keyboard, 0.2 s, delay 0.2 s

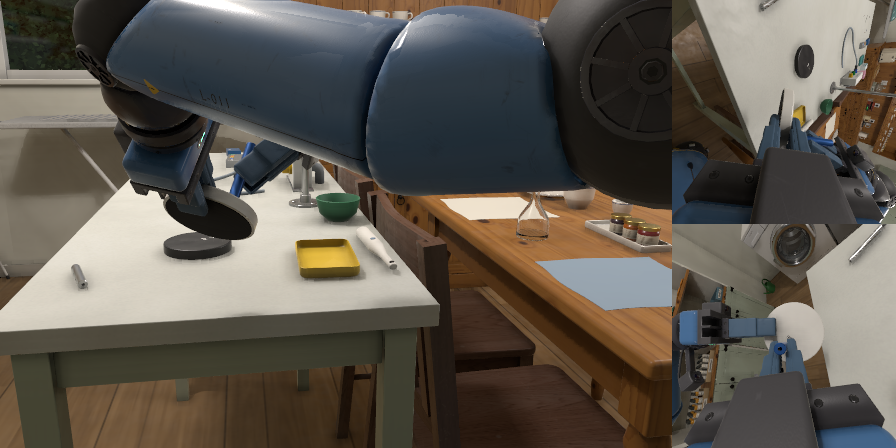R -93 112 622, -67 50 -55, -17 63 76, 10. L -141 123 574, -3 65 76, 22 -73 64, 15. Camera 266, 0 26 97, 100 0 0

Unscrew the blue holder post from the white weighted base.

R> a1 w2 i4 q13 j12 x10 L> x15
